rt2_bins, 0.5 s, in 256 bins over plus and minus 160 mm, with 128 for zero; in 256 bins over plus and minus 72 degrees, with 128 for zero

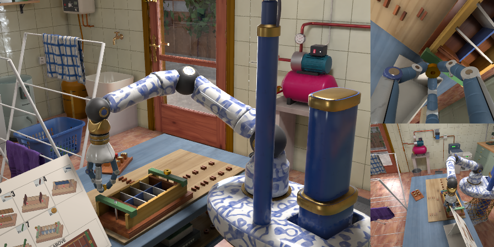R 367 427 134, 0 4 -100, -93 -37 -1, 20, tips 0 -18 146, 17 9 146, -15 9 145. Base. Camera -812 1000 785, 75 -58 -33, -62 -78 -2

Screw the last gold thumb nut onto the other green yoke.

0 99 121 128 126 127 202 246 128 128 128 128 128 128 128 128 128 128 128 128
